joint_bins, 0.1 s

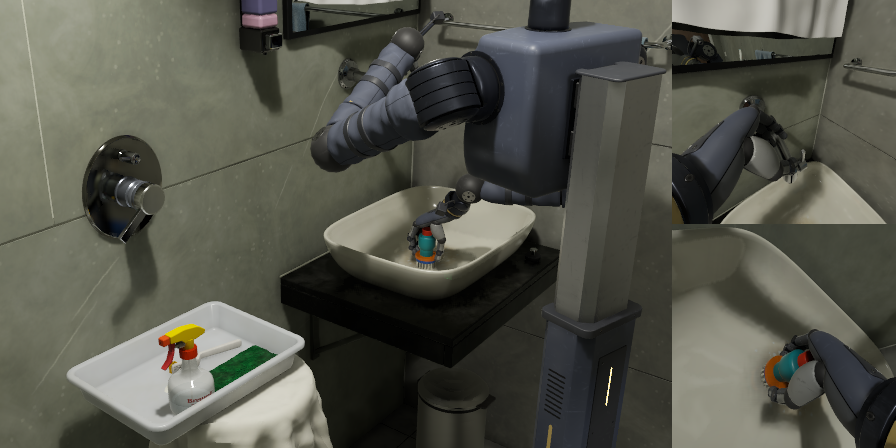R joints 8 24 -38 94 9 -51 26, 481 -133 775, 1 0 -100, 96 28 1, 49, tips 16 15 124, 21 79 125, 4 79 125, -12 73 122, -28 75 109. L joints 58 6 -53 103 20 -74 80, 573 -137 1213, 22 -64 -74, -97 -3 -26, 20, tips 15 -23 124, 16 -72 126, 6 -43 74, -10 -40 66, -22 -39 59. Torso joints 811. Base. Camera -911 1148 1622, 75 -54 -38, -58 -81 0

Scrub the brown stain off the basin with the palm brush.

123 135 131 133 132 131 127 92 128 128 128 128 128 128 128 128 128 128 128 128 128 128 128 128 128 128 128 128 128 128 51 128 128 128 128 128 128 128 128 128 128 128 128 128 128 128 128 128 128 128
